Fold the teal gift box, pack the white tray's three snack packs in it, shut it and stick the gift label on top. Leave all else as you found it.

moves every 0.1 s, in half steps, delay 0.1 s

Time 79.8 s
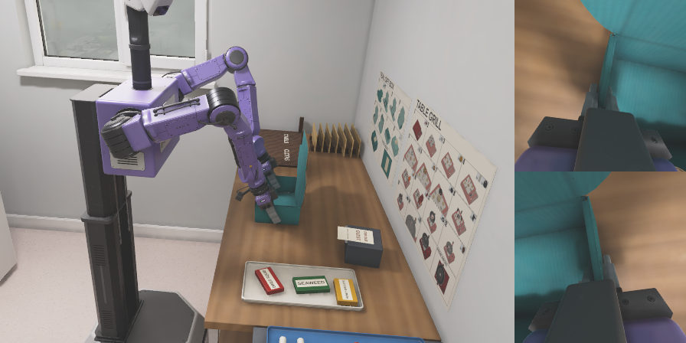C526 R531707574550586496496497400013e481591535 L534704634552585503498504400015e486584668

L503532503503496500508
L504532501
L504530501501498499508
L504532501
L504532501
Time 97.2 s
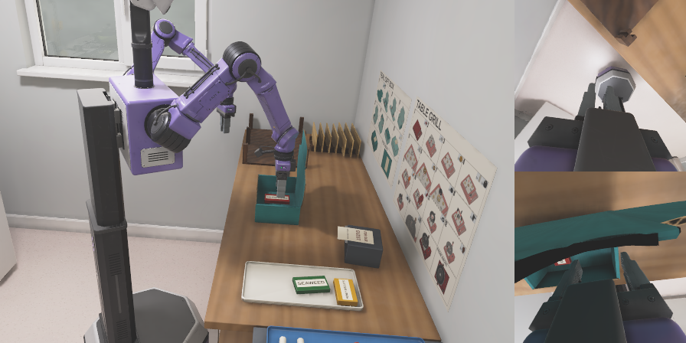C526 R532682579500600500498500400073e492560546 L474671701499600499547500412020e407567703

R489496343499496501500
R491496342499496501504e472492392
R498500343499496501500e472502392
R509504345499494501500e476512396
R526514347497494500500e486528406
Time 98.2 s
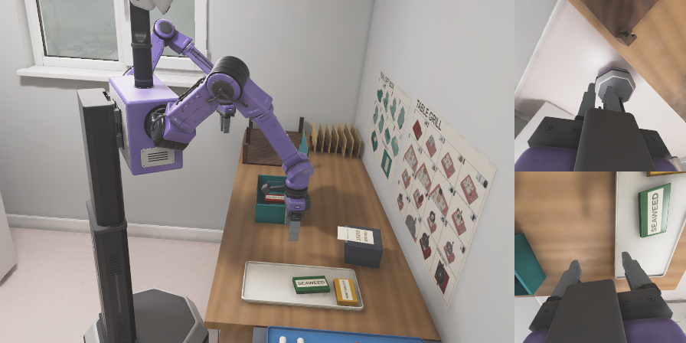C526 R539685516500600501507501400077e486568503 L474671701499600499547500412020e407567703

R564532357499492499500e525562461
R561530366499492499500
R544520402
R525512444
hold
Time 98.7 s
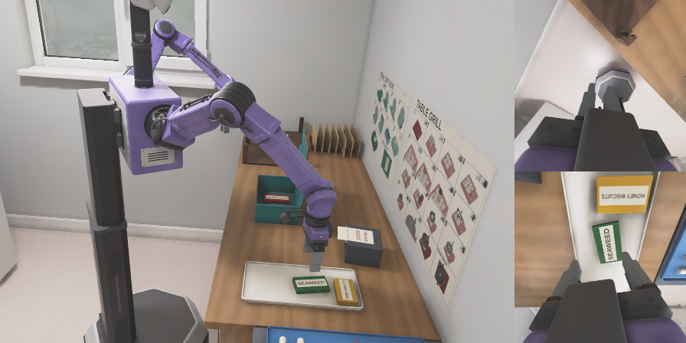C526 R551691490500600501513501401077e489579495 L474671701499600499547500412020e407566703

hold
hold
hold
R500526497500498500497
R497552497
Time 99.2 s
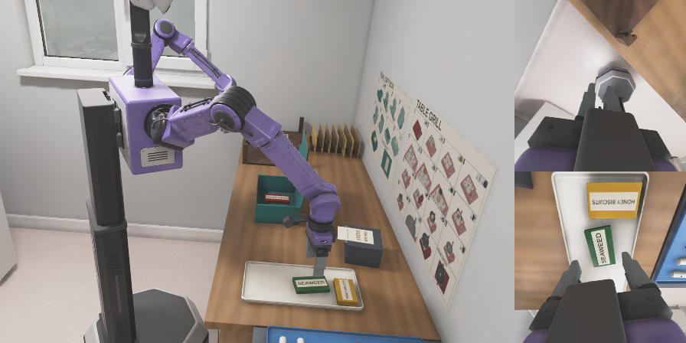C526 R551691489500600500513500401077e490579495 L474671701499600499547500412020e407566703

R497574497
R499578499
R499566499
R499550499
R499532499
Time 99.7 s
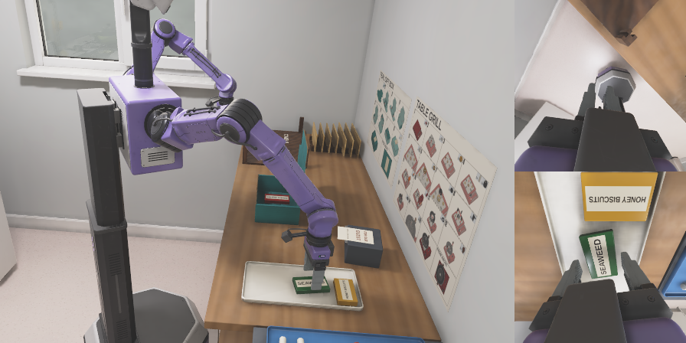C526 R551705488500600500514500401074e494589494 L474671701499600499547500412020e407566703

R500522500500500500488
R500512500
hold
hold
R499500501499500499490
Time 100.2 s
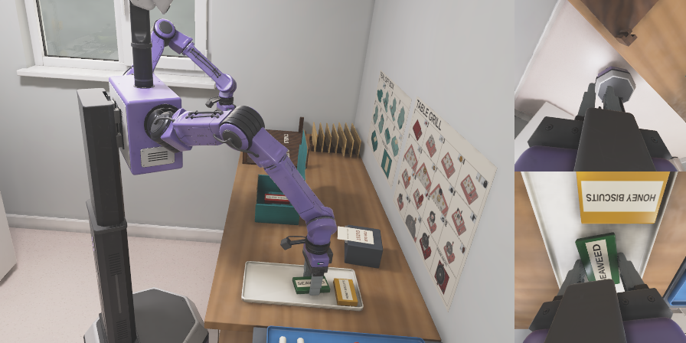C526 R551708488500600500514500401062e495591494 L474671701499600499547500412020e407566703

hold
hold
R500500500500500500500
hold
hold
hold
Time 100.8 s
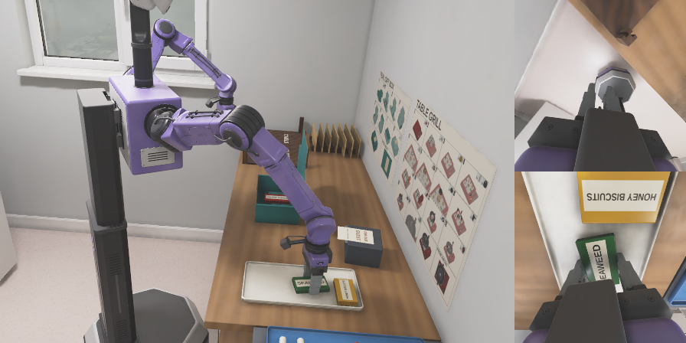C526 R551708489500600500514500401058e495591495 L474671701499600499547500412020e407566703

R500486500
R500466500
R500426500e473450500
R496392507e462428506
R484380535500502500500e458408521
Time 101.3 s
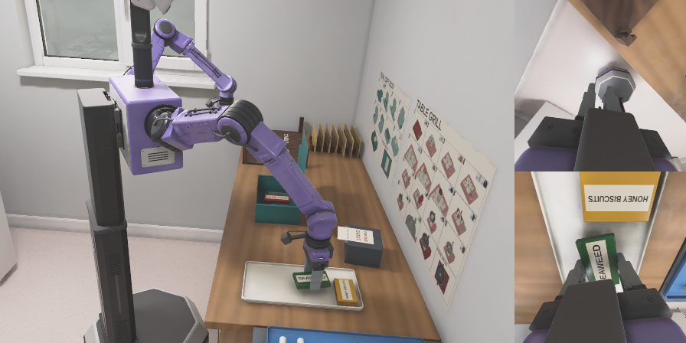C526 R551702488500600500514500401058e494587495 L474671701499600499547500412020e407566703

R467392568501504501500e468396552
R450424601500508503500
R441454623500510503500
R436474634500510503500
R435482638501510501500
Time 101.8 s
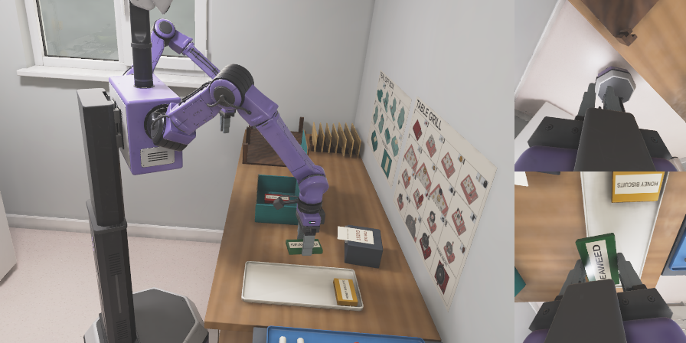C526 R544684505500600500510500400058e488568505 L474671701499600499547500412020e407566703

R433484637501510501500
R435484641501510501500
R443488644501508501500e489464585
R455492649501508501500e495474588
R475498651501506501500e505488589
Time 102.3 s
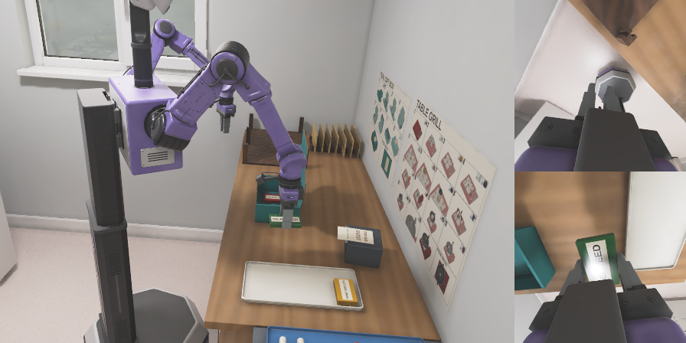C526 R531681536500600500503500400058e485556526 L474671701499600499547500412020e407567703

R489502653501506501500e514498594
R499504654501506501500e518506596
R503506656e518512596
R505506657503504500500e515518596
R505508660503504500500e511524594
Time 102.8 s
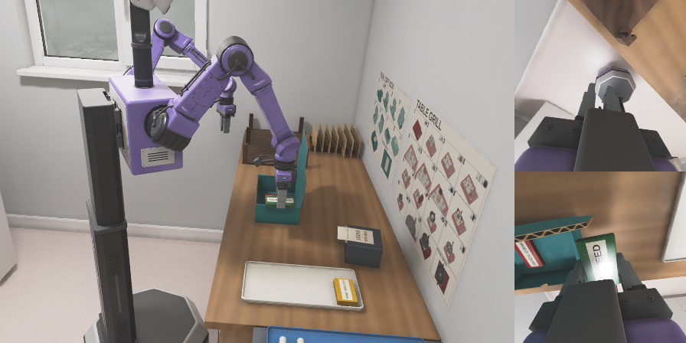C526 R531681567500600499499499400058e488557546 L474671701499600499547500412020e407566703

R506508658503506500500e507528593
R505510651e506534587
R503524609e511536567
R500538562e517534543
R498536523e516524521
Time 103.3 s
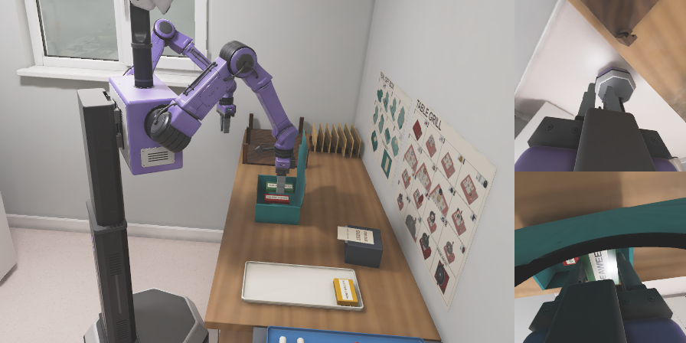C526 R532684592500600499496499400058e489562561 L474671701499600499547500412020e407567703

Re512514508
hold
hold
hold
hold
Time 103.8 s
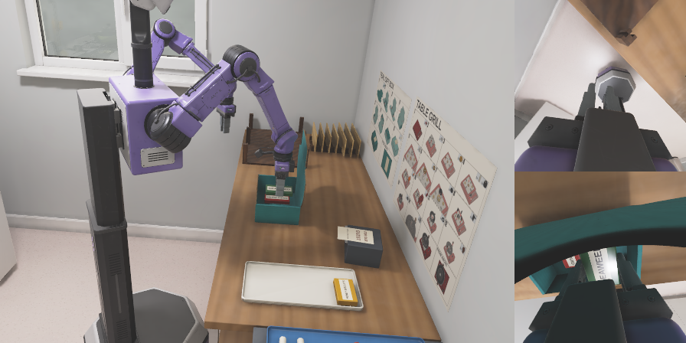C526 R532687593500600500496500400058e492565564 L474671701499600499547500412020e407566703

R500534500
R500570500500502500500
R500600500
R501604501
R500584500
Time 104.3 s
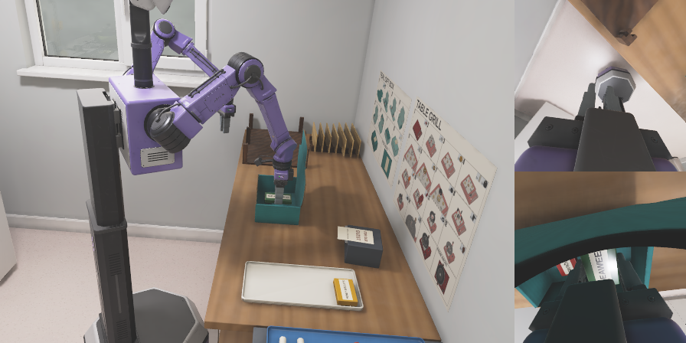C526 R532698593499600500495500400058e495570567 L474671701499600499547500412020e407566703

R500558500
R499532499
R499518499500500500511
R499510499
hold
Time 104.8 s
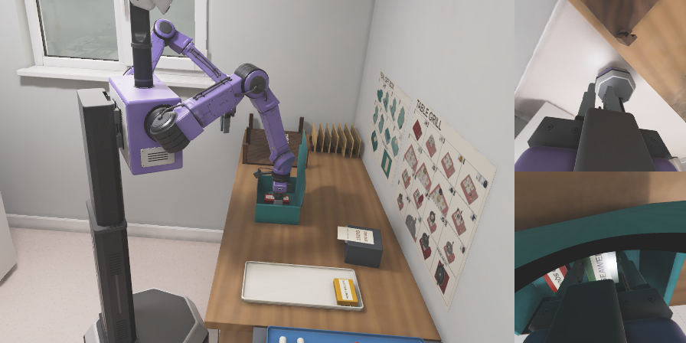C526 R532708593499600500495500400069e500580570 L474671701499600499547500412020e407566703

hold
hold
hold
R500452497
R501404493
R501366482
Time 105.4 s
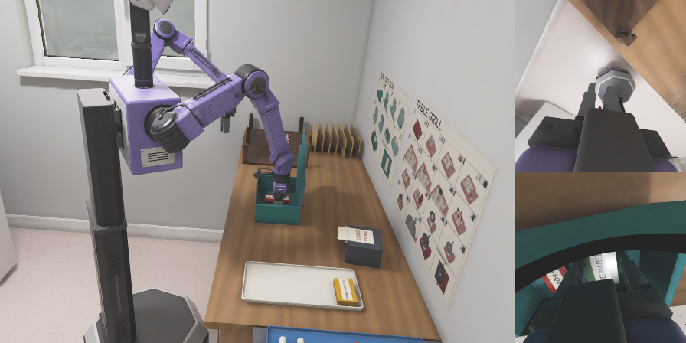C526 R532708593499600500495500400069e499579570 L474671701499600499547500412020e407567703

R496364463500506500500
R493392425500518500500
R491428391500532500500
R492462364499542501500e476454420
R491482353499546501503
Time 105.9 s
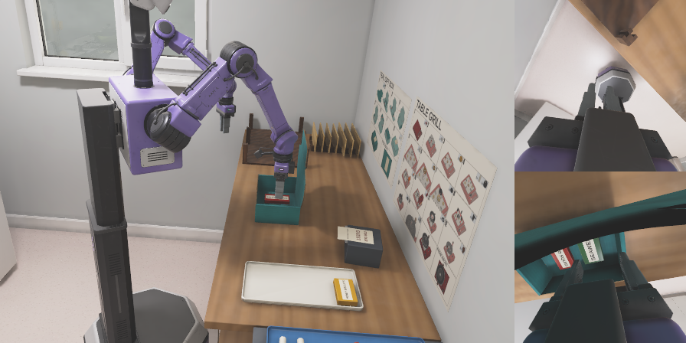C526 R531684583501600501488501401069e489561558 L474671701499600499547500412020e407567703

R491490348499546501500
R490492346499544501500
R492494346499544501500
R501496346499546501500
R522504352499552501500
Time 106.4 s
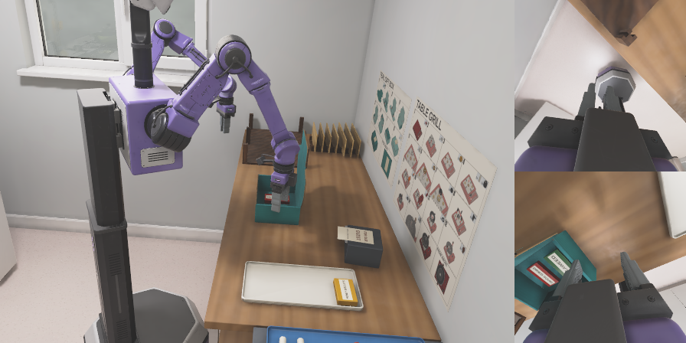C526 R530681550500600501455501411072e486555539 L474671701499600499547500412020e407567703

R548510359499556501500
R571516367499560501500
R587520373497562500500
R594522380497562500500
R597522383499562499500
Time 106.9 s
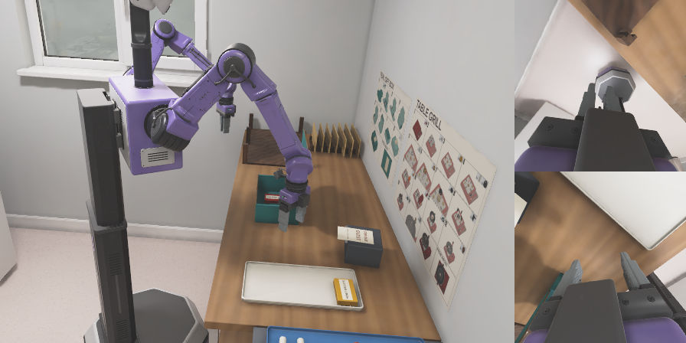C526 R541683523499600501423500436072e493562529 L474671701499600499547500412020e407567703

R597522383499562499500
R599522381499562499500e552580455
R599524381499562499500
R600524383499562499500
R600524383499562499500
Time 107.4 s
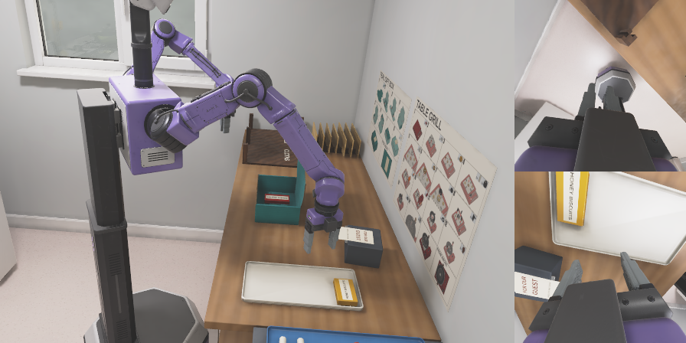C526 R559687502499600501405500470072e502575522 L474671701499600499547500412020e407566703

R595522389499558499500
R567514418499542499500
hold
hold
hold
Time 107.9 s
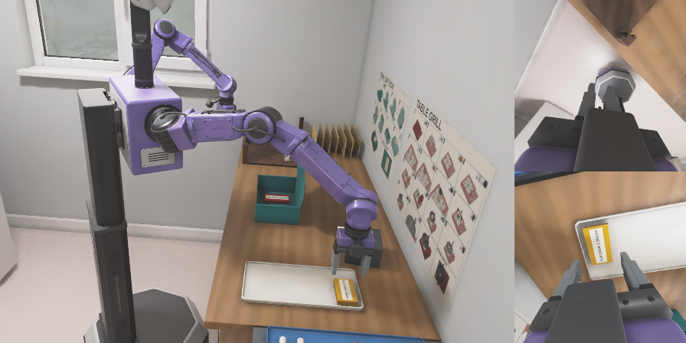C526 R575691482499600501400499505072e509596515 L474671701499600499547500412020e407566703

R500498500
hold
R500516497499500499497
R498538496
R496560496500498500500
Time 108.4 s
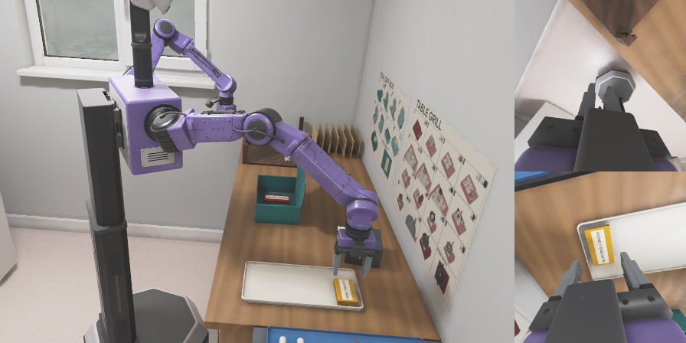C526 R575692482500600500400500505069e509597515 L474671701499600499547500412020e407566703

R496572496
R498570496500498500495
R500556497
R500536500501500499495
R500522500
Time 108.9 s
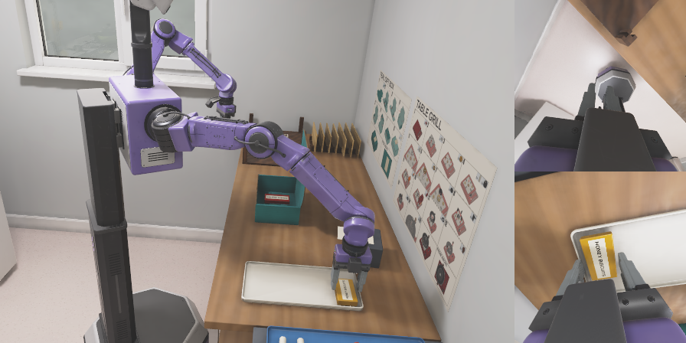C526 R575704481499600500400499504064e511606514 L474671701499600499547500412020e407566703

R499514501
R500510500
R500506500499500499488
hold
hold
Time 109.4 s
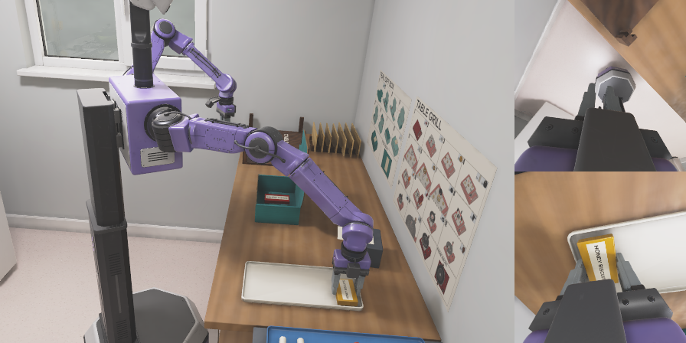C526 R575707481500600501400500504055e511609514 L474671701499600499547500412020e407566703

hold
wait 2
R500490500
R500470500
R500426500
R493388507501498501500
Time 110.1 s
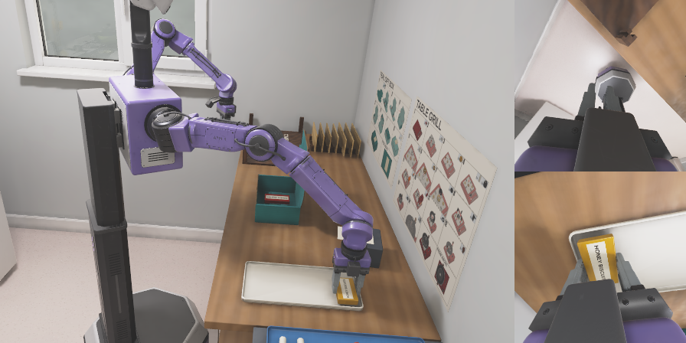C526 R575705481501600500400501504055e511607514 L474671701499600499547500412020e407566703

R472378534501484501500
R446394564500468503500
R420428592499452501500
R404456610499442501500
R397476617500436503500
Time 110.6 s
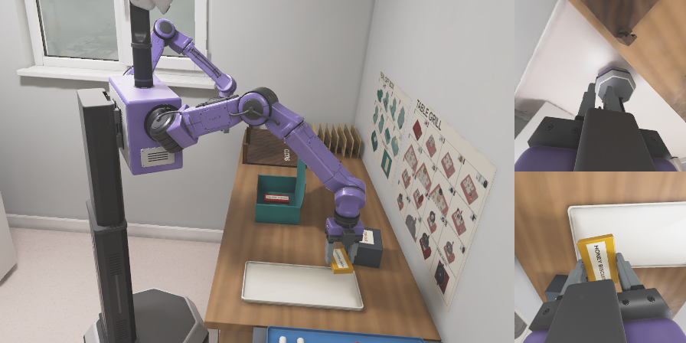C526 R567685492501600500401501486055e505583518 L474671701499600499547500412020e407566703

R394484620500436503500
R395488623500436503500
R395488623501436501500
R393488625501434501500
R396488624501434501500
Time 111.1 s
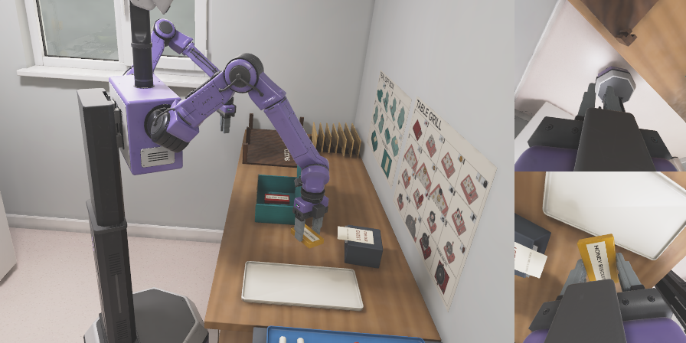C526 R546682516501600500417501445055e495564527 L474671701499600499547500412020e407566703

R405490630500434503500
R421494636500436503500e462466550
R446498647500442503500e480482557
R472502654501448501500
R492504659501452501500
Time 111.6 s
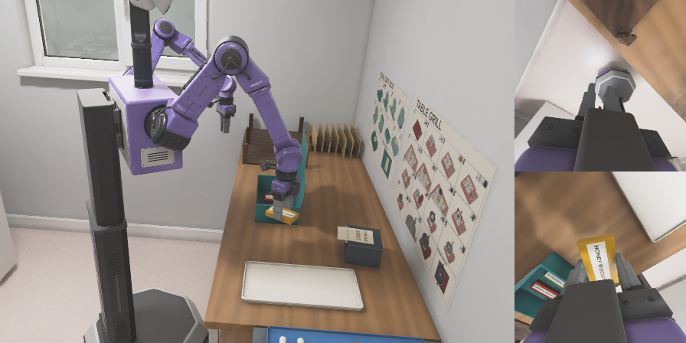C526 R530680543500600500448500415055e486555537 L474671701499600499547500412020e407567703

R501506661501452501500
R505506663501454501500
R505506663503454500500
R507506664503454500500
R506508655503456500500
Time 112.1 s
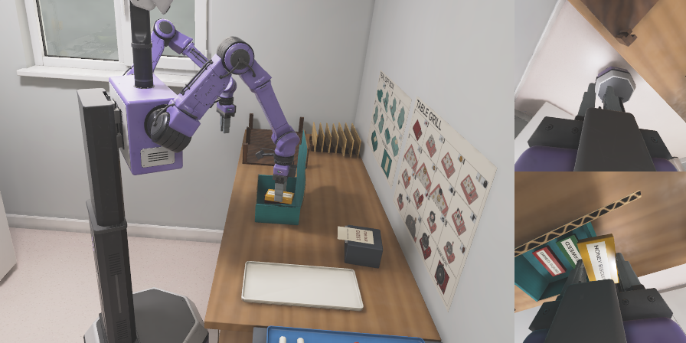C526 R531682576500600499478499402055e487557553 L474671701499600499547500412020e407566703

R505524613501468501500
R501538564
R500536524
R500522506501498499500
hold
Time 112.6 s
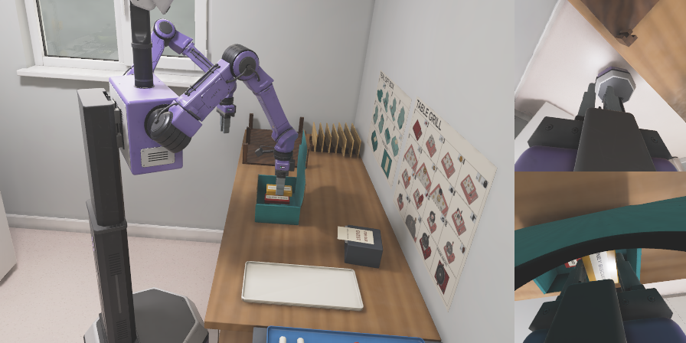C526 R532687593499600500496500400055e491565564 L474671701499600499547500412020e407567703

R497500500
hold
hold
R500524500
R500550500
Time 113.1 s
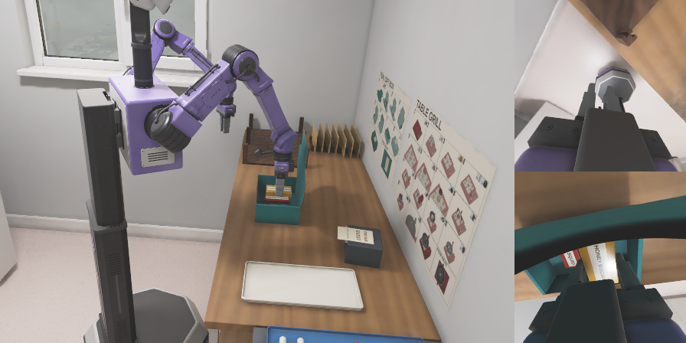C526 R532687593500600500496500400055e491565564 L474671701499600499547500412020e407567703

R500572500
R501576501
R501564501
R500548500
R499530499
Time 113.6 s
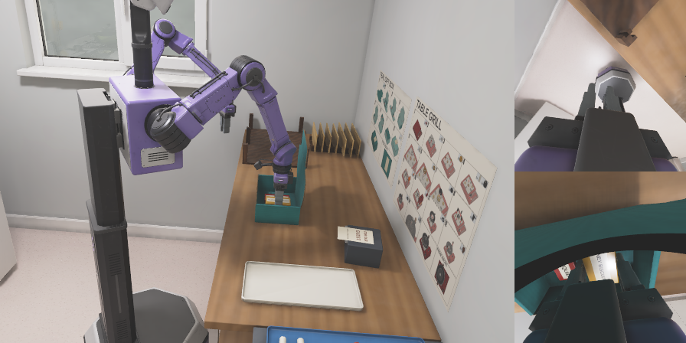C526 R532701593500600500496500400055e496573568 L474671701499600499547500412020e407567703

R499518499500500500511
hold
hold
hold
hold
hold
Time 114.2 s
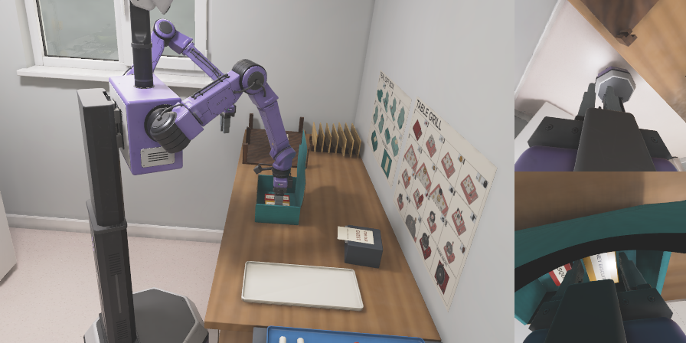C526 R532704593500600500496500400066e498576569 L474671701499600499547500412020e407567703

R500456500
R500410500500500500495
R496374499501496499500e450414454
R487366496500486500480
R476370494500466500500
R467374494499444501479
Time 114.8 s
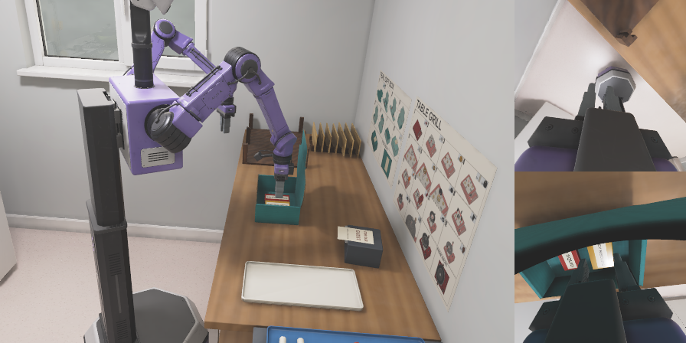C526 R531685593501600500500500400041e489561561 L474671701499600499547500412020e407567703

R460380493499428501500
R457388493499426501500
R467420494499446501500
R481456496499468501500
hold
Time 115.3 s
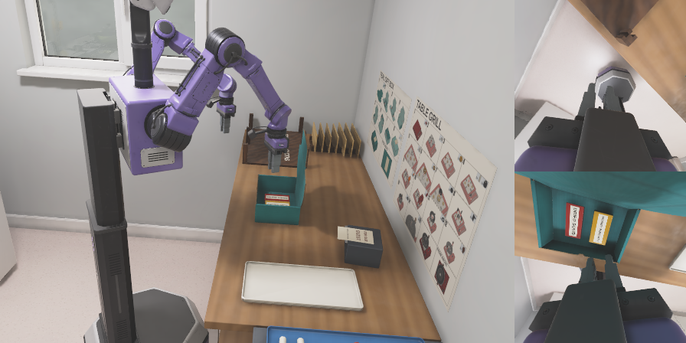C526 R524663592501600500541500409020e479551549 L474671701499600499547500412020e407567703

hold
hold
hold
B500500496
B500500485
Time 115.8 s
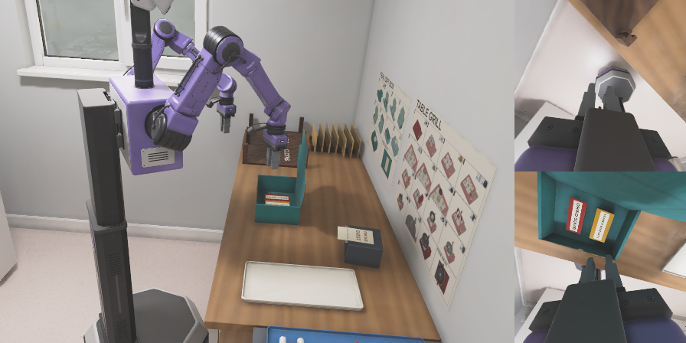C526 R524662592500600500544500410020e479551548 L474671701499600499547500412020e407567703

B500500468
R501500496 L503500497 B500500452
B500500439
L504498496 B500500431
R498500496500502500500 B500500427
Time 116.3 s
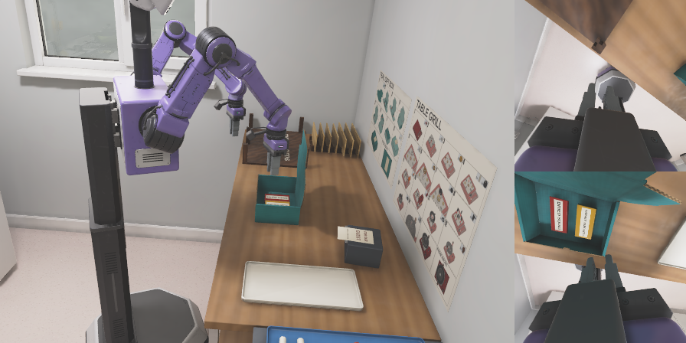C526 R523662577500600500533500406020e473551539 L487671691499600499535500406020e421567702

B500500427
B500500432
B500500441
B500500455
R500500503 B500500470
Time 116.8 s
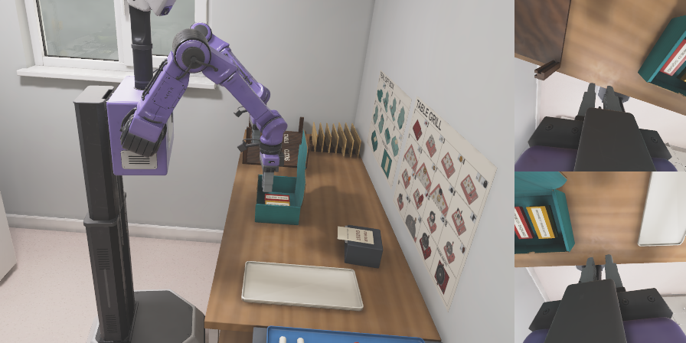C526 R516662546500600500508500400020e459551522 L510671666499600500511500401020e448567693

L497500503
R500498506500498500500
hold
hold
L500500500
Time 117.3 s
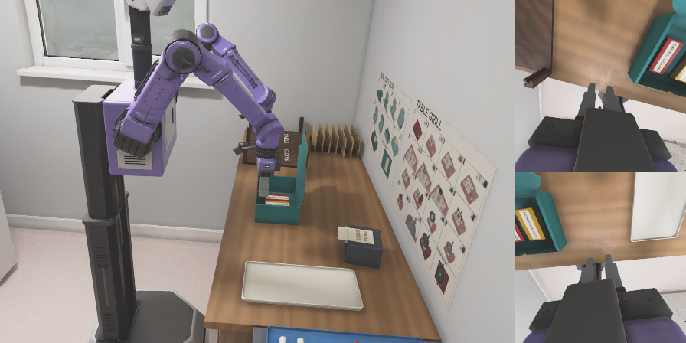C526 R514662541500600500503500400020e456551519 L514671661499600500506500400020e454567690

hold
hold
L499500501
hold
hold
